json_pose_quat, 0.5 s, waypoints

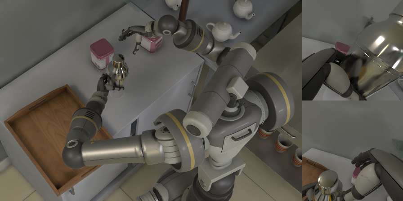R 620 99 359, -10 51 -85, 97 24 3, 71, tips 13 -2 104, 18 81 106, 4 82 105, -11 81 102, -24 82 89. L 602 156 169, 12 -95 -30, -99 -14 4, 78, tips 8 7 104, 17 -87 105, 3 -81 106, -11 -81 102, -23 -80 90. Camera -335 620 1715, 43 -30 -85, -47 -88 8
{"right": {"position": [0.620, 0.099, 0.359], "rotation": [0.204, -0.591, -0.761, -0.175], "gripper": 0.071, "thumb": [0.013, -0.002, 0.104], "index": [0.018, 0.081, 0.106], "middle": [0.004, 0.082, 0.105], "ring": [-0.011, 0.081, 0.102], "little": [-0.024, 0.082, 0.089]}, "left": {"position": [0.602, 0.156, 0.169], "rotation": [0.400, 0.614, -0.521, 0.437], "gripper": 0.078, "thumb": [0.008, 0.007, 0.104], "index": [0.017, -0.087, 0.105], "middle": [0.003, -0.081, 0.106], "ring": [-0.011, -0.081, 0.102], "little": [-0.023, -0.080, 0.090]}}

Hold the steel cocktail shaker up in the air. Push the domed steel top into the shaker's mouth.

{"right": {"position": [0.628, 0.066, 0.384], "rotation": [0.205, -0.595, -0.760, -0.162], "thumb": [0.013, -0.003, 0.104], "ring": [-0.011, 0.082, 0.102], "little": [-0.023, 0.082, 0.089]}, "left": {"position": [0.604, 0.233, 0.185], "rotation": [0.353, 0.650, -0.492, 0.458], "gripper": 0.062, "thumb": [0.014, -0.042, 0.102], "index": [0.015, -0.064, 0.108], "middle": [0.004, -0.069, 0.105], "ring": [-0.010, -0.074, 0.103], "little": [-0.023, -0.081, 0.089]}}
